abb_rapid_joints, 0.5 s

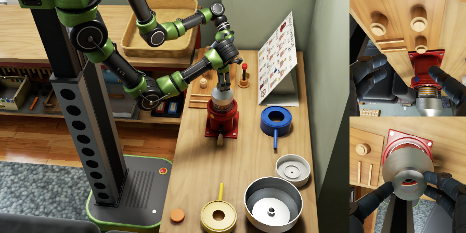R joints -29 19 93 39 -101 110, 503 84 997, 1 -1 -100, 34 -94 2, 39, tips 0 -27 144, 12 29 146, -12 29 146. L joints 39 9 85 52 -91 142, 472 354 911, -15 -57 -81, 97 -26 0, 59, tips 0 39 145, 12 -37 147, -12 -38 147. Torso joints 735. Base. Camera 614 -1252 2190, -17 68 -72, 98 16 -9
T_ROB_R: MoveAbsJ [-29.3,19.0,93.0,38.9,-100.7,110.4], vmax, fine, tool0;
T_ROB_R: g_MoveTo 39.2;
T_ROB_R: Set_thumb [0.0,-27.2,144.2];
T_ROB_R: Set_index [11.5,29.1,146.2];
T_ROB_R: Set_middle [-11.5,29.1,146.3];
T_ROB_L: MoveAbsJ [39.2,8.9,84.9,52.2,-91.2,141.6], vmax, fine, tool0;
T_ROB_L: g_MoveTo 59.1;
T_ROB_L: Set_thumb [0.0,38.6,145.3];
T_ROB_L: Set_index [11.5,-37.4,146.6];
T_ROB_L: Set_middle [-11.5,-37.9,146.9];
Set_torso [734.5];
Set_base [0.0,0.0,0.0];

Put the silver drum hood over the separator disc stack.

T_ROB_R: MoveAbsJ [-29.7,18.1,89.7,37.8,-97.6,108.1], vmax, fine, tool0;
T_ROB_R: g_MoveTo 24.2;
T_ROB_R: Set_thumb [0.0,-8.7,138.0];
T_ROB_R: Set_index [11.5,11.3,141.2];
T_ROB_R: Set_middle [-11.5,11.1,141.4];
T_ROB_L: g_MoveTo 59.4;
T_ROB_L: Set_thumb [0.0,38.5,145.3];
T_ROB_L: Set_middle [-11.5,-38.2,146.9];
Set_base [0.0,0.1,0.0];
